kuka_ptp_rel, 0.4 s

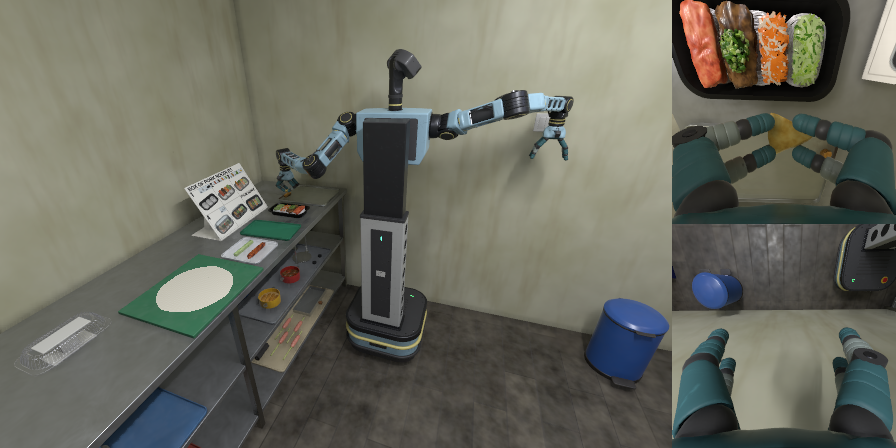R joints 47 124 -62 85 -66 83 55, 214 -671 1134, 0 0 -100, 0 100 0, 112, tips 19 -66 131, 19 66 131, -19 66 131, -19 -66 131. L joints -51 18 72 102 -126 93 36, 37 609 897, 1 1 -100, -2 100 1, 15, tips 19 15 109, 19 -16 109, -19 -16 109, -19 16 110. Torso joints 792. Base. Camera -1490 -344 1576, 82 35 -45, 37 -93 -5

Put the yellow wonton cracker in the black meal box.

R: PTP_REL {A1 -0.01, A2 0.03, A3 0.06, A4 0.04, A5 0.00, A6 0.04, A7 0.04}
L: PTP_REL {A1 1.47, A2 -7.23, A3 2.57, A4 -2.27, A5 -3.21, A6 -2.84, A7 -9.98}
L: GRIP(0.0)
